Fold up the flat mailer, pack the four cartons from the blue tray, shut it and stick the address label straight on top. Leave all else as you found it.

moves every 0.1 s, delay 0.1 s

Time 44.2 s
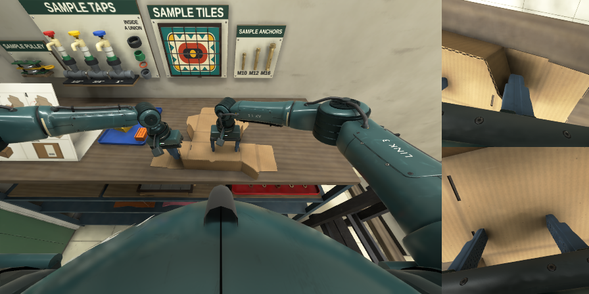C550 R505625355500600501400500499089e566550314 L459618341518598501402518503000e393540294 E500550

L528505503494501501500e526502519
L528506496494501501500e524502516
L526508489494501500500e518503511
L523509484495501500500e513506507
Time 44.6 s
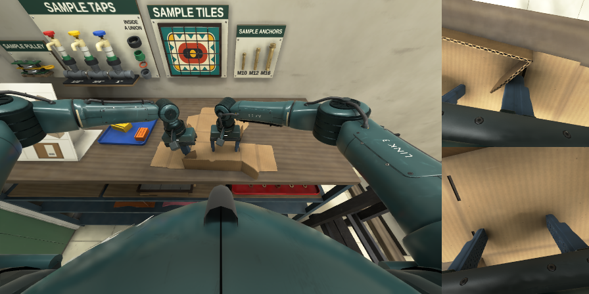C550 R505625355500600501400500499089e566550314 L470620341517598491402517503000e404541303 E500550

L516509484e508505504
L508506490499500500500
L498505502
L490504513
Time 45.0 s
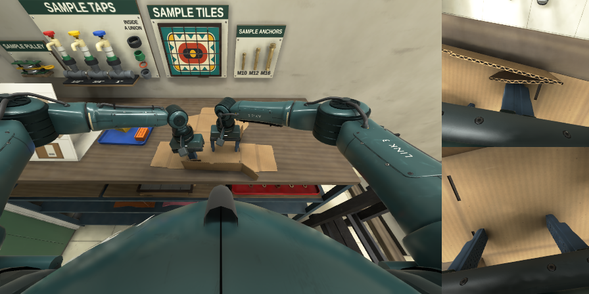C550 R505625355500600501400500499089e566550314 L476623336517598488402517503000e408543305 E500550

L481504519503499500500
L473503517506499500500
L467502509508499499500
R502510498499499500492 L466498501508499499500
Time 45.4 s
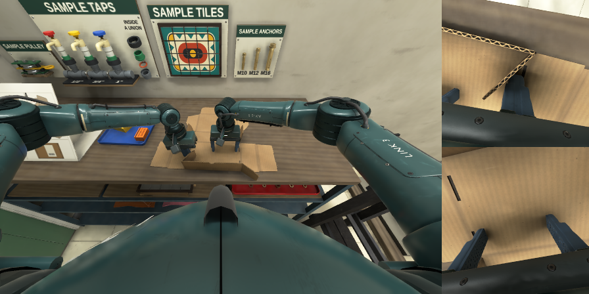C550 R505625355500600501400500499089e566550314 L467624342517598494402518503000e405544303 E500550

R502497498 L473487496507499500500
R502480498499499500480 L483474495505499500519e480482485
R500460500 L492460496
R500450498500500500480 L499453498501499501540
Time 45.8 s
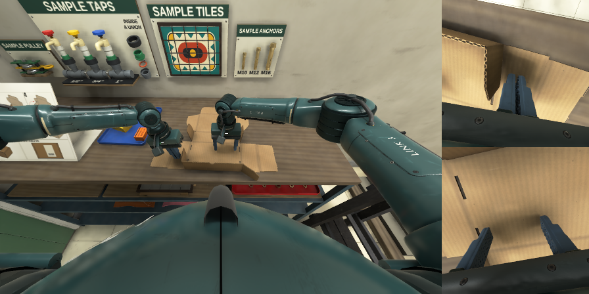C550 R506620354500600500400500499070e567548314 L457616340518598503402518503007e393540294 E500550

R505453490501500501500 L514458505499500503534
R511460480502500503477 L530469512499500506540
R518475469503501504500 L543486516498500509536
R522488460504502505480 L547501518499500510540e557493536
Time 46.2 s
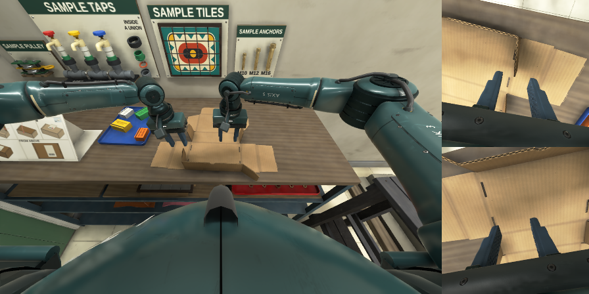C550 R509602348497600502400497499040e576538314 L465601343512599502401512503043e396532297 E500550

R523496456504502505500 L543519516499500508532
R523497455504502506481 L535532513499500506500
R522498455504502506500e542495479 L520541507500500504500
R522501456504502505484 L507544503
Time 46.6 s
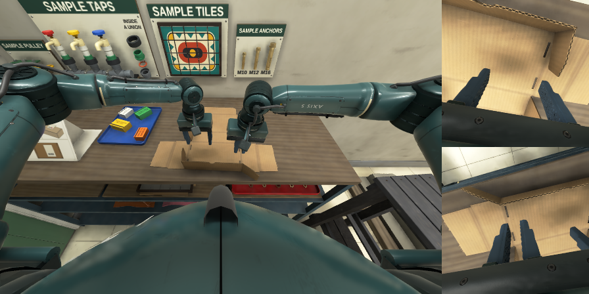C550 R519599329489599509401489501011e595536307 L482609349501600500400501502079e419533310 E500550

R519513462504501504500 L500540501
R514527470503501504500 L499534500
R506539485 L500525500
R499543497 L500517500
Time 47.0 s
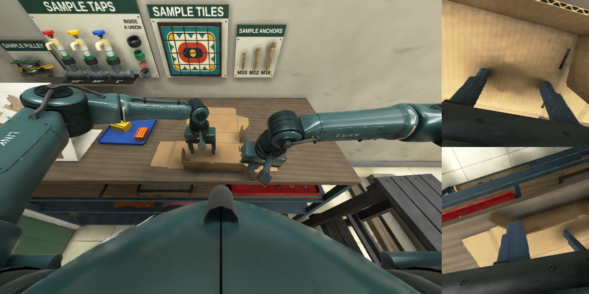C550 R526606315483597515402483503000e609538298 L482624350500600500400500502080e424542311 E500550

R496538503 L499511500
R497529504
R499516503
hold
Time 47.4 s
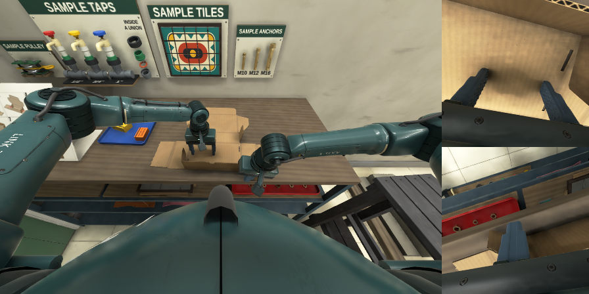C550 R525620316483598514402483502000e607546299 L482625350500600501400500503079e424543311 E500550

R500501502
hold
R501500502
R505498502
R511496505
R517496511
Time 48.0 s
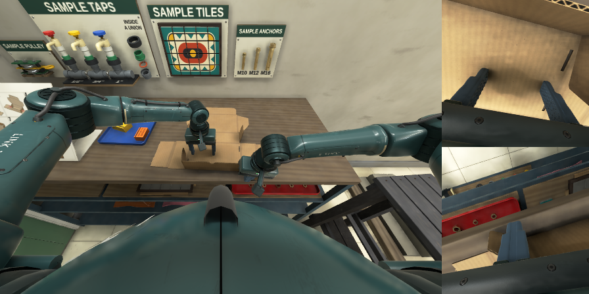C550 R526620317483598514402483502000e607547299 L482625350500600501400500503079e424543311 E500550

R520498518
R518499524499500500500
R512499528497499500500
R504499530495499500500
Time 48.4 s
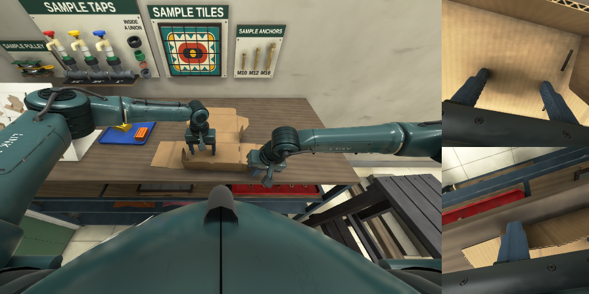C550 R533619323483598514402483503000e612544295 L482625350500600501400500503079e424543311 E500550

R497499530494499500500
R489499527493499500500
R483499524493499500500
R477501519493499500500
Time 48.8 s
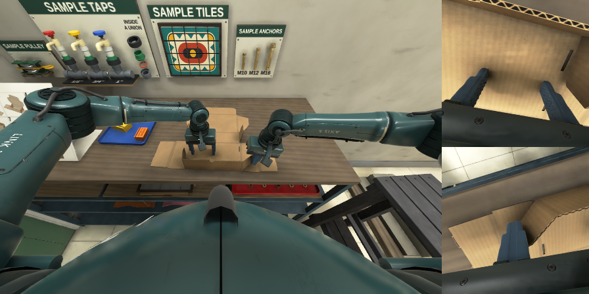C550 R532618335483598506402483502000e607544299 L482625350500600501400500503079e424543311 E500550

R473502514493499501500
R472505506493499501500
R471506499493499500500
R473508491494499500500e477504510
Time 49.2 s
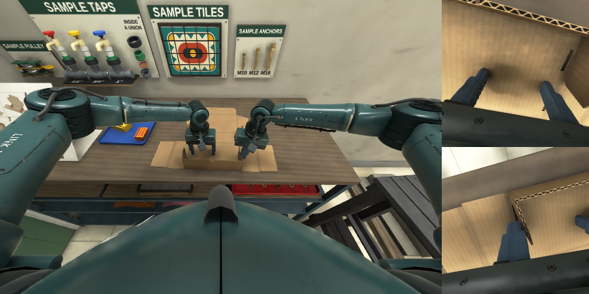C550 R522618340482598495402482503000e595546307 L482625350500600501400500503079e424543311 E500550

R476509486496499501500
R484508486
R491507490499500500500
R501505502
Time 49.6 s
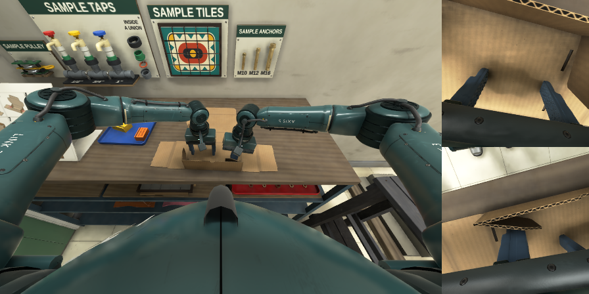C550 R512621335482598489402482502000e588548310 L482625350500600501400500503079e424543311 E500550

R510505512
R522504517503501500500
R529503515506501500500
R534501507508501500500
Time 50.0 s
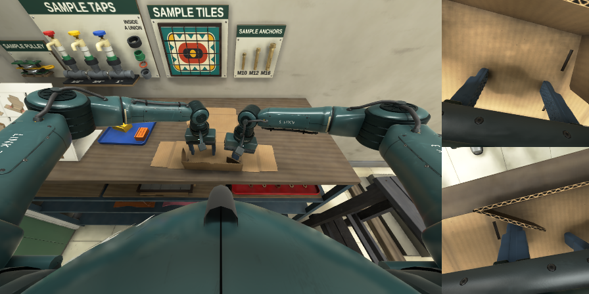C550 R516623338482598490402482503000e589549309 L482625350500600500400500503079e424543311 E500550

R534499499508501499500 L500510500500500500497
R526491495506501499500 L500502501e500497500
R515480495504501500510 L500491502500500500494e498491500
R507470496502501500506 L499478503e496486500
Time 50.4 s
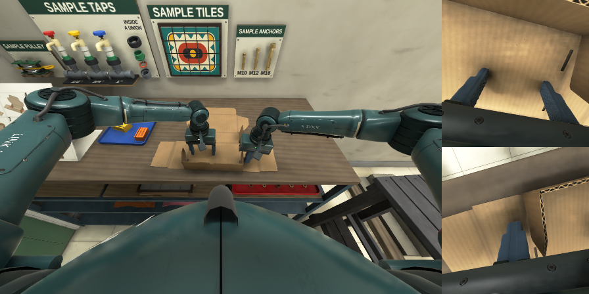C550 R529622338483598501402483502000e601546303 L482625350500600500400500503077e424543311 E500550

R503464497501500499517 L499467503500500500495e495483500
R497463504500500496500e494479506 L499465505e497481500
R491469511498500493532 L498466508500500500493
R485481516497500489500 L494468514
